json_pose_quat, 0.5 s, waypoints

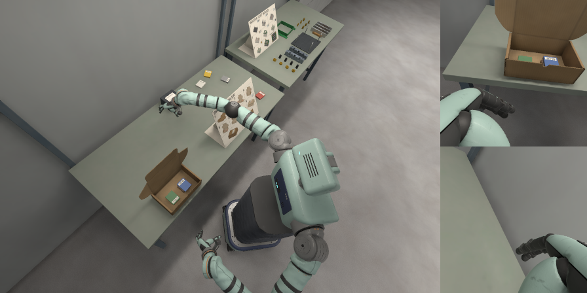R 620 -596 957, 0 0 -100, 95 -32 0, 81, tips 13 -16 100, 18 95 102, 4 95 103. L 428 129 945, -53 -52 -67, -85 34 41, 81, tips 13 10 103, 17 -85 106, 3 -89 106. Base. Camera 516 238 2045, -15 -47 -87, -99 11 11
{"right": {"position": [0.620, -0.596, 0.957], "rotation": [0.001, 0.813, 0.583, -0.001], "gripper": 0.081, "thumb": [0.013, -0.016, 0.100], "index": [0.018, 0.095, 0.102], "middle": [0.004, 0.095, 0.103]}, "left": {"position": [0.428, 0.129, 0.945], "rotation": [0.402, 0.573, -0.713, 0.039], "gripper": 0.081, "thumb": [0.013, 0.010, 0.103], "index": [0.017, -0.085, 0.106], "middle": [0.003, -0.089, 0.106]}, "base": [0.000, 0.000, 0.000]}

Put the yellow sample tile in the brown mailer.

{"right": {"rotation": [0.002, 0.813, 0.583, -0.001]}, "left": {"position": [0.427, 0.129, 0.946], "thumb": [0.013, 0.011, 0.103], "index": [0.018, -0.088, 0.104], "middle": [0.003, -0.090, 0.105]}, "base": [-0.028, -0.051, 0.000]}
